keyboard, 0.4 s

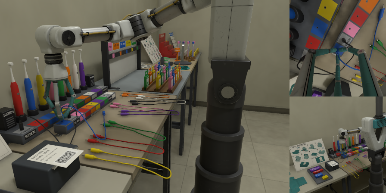R -317 330 781, 0 100 0, 95 0 -30, 8, tips 0 -10 198, 8 5 198, -9 6 198. Base. Camera 391, 0 31 95, 100 1 0

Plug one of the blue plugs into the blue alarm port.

> a2 r3 w1 k5 l3 z4 thumb 0 8 -3 index -10 -5 -6 middle 10 -6 -6
